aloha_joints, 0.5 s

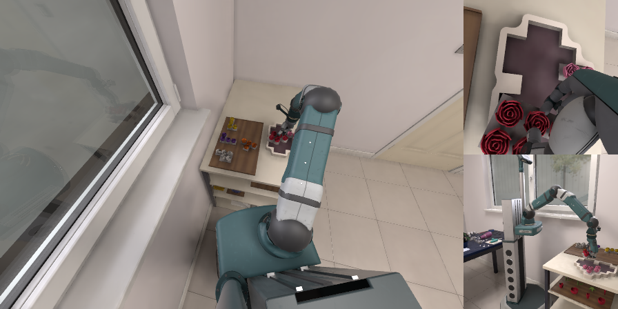R joints 26 51 80 49 31, 578 -216 90, -32 50 -80, 44 -67 -60, 13, tips 18 26 107, 17 65 108, 7 45 63. Torso joints 665. Base. Camera 11 162 805, 56 -8 -83, -15 -99 0
[0.449, 0.898, 1.391, 0.849, 0.549, 0.14, 0.018, 0.026, 0.107, 0.017, 0.065, 0.108, 0.007, 0.045, 0.063, 0.665, 0.000, 0.000, 0.000]

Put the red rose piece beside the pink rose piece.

[0.510, 0.887, 1.429, 0.827, 0.216, 0.00, 0.017, 0.035, 0.102, 0.019, 0.055, 0.103, 0.007, 0.045, 0.064, 0.665, 0.000, 0.000, -0.001]
